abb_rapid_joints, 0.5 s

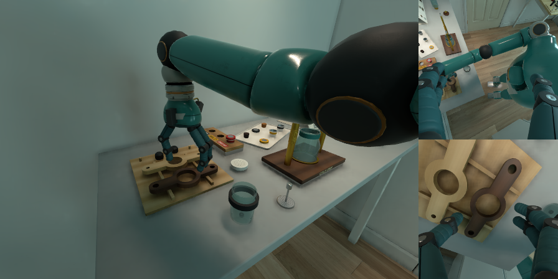R joints 75 3 -21 49 29 -104 159, 566 -10 837, -3 -1 -100, -56 -83 2, 78, tips 0 -48 145, 12 47 147, -12 47 147. L joints 112 55 -29 77 -49 107 -101, 380 85 1381, -16 -67 -72, -98 5 17, 126, tips 0 75 145, 12 -74 147, -12 -74 147. Torso joints 468. Base. Head -9 24. Camera 199 -14 1052, 90 -14 -41, -15 -99 0
T_ROB_R: MoveAbsJ [74.7,2.6,-21.0,49.1,28.6,-104.2,159.3], vmax, fine, tool0;
T_ROB_R: g_MoveTo 78.3;
T_ROB_R: Set_thumb [0.0,-48.2,145.5];
T_ROB_R: Set_index [11.5,47.4,146.9];
T_ROB_R: Set_middle [-11.5,47.0,146.9];
T_ROB_L: MoveAbsJ [111.9,54.8,-28.6,76.9,-48.8,106.8,-100.5], vmax, fine, tool0;
T_ROB_L: g_MoveTo 126.1;
T_ROB_L: Set_thumb [0.0,75.1,145.4];
T_ROB_L: Set_index [11.5,-74.1,146.5];
T_ROB_L: Set_middle [-11.5,-74.1,146.5];
Set_torso [468.0];
Set_base [0.0,0.0,0.0];
Set_head [-8.6,24.0];

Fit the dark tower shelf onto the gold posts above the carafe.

T_ROB_R: MoveAbsJ [73.0,1.1,-21.8,43.3,27.0,-97.4,157.5], vmax, fine, tool0;
T_ROB_R: g_MoveTo 78.9;
T_ROB_R: Set_thumb [0.0,-48.2,145.4];
T_ROB_R: Set_index [11.5,47.8,146.9];
T_ROB_R: Set_middle [-11.5,47.3,146.9];
